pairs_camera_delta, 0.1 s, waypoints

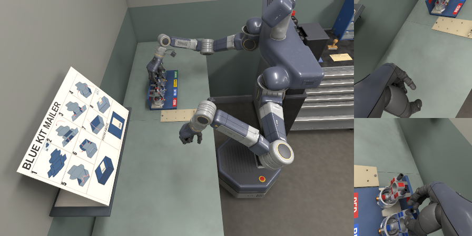R -125 -249 1418, 9 64 77, -69 60 -41, 23, tips 15 28 124, 24 66 125, 6 65 126, -10 40 66, -21 39 60. L 79 100 994, 32 69 65, 84 11 -53, 12, tips 15 -27 124, 15 -65 125, 7 -43 74, -10 -40 66, -22 -39 60. Base. Camera 1074, -9 -63 -77

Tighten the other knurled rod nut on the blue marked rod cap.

R: position x=+0 y=+0 z=+0 rotation rx=+0.2 ry=+0.5 rz=+0.6 grip=-1 thumb thumb_x=+0 thumb_y=+0 thumb_z=+0 index index_x=+0 index_y=+0 index_z=-1 middle middle_x=+0 middle_y=+1 middle_z=-1 ring ring_x=+0 ring_y=+0 ring_z=+0 little little_x=-1 little_y=+1 little_z=-1 | L: position x=+0 y=+0 z=+0 rotation rx=-0.2 ry=+0.2 rz=+0.4 grip=+1 thumb thumb_x=+0 thumb_y=+0 thumb_z=+0 index index_x=-1 index_y=+0 index_z=+0 middle middle_x=+0 middle_y=+0 middle_z=+0 ring ring_x=+0 ring_y=+0 ring_z=+0 little little_x=+0 little_y=+0 little_z=+0 | base forward=+0 left=+0 turn_left=+0.0
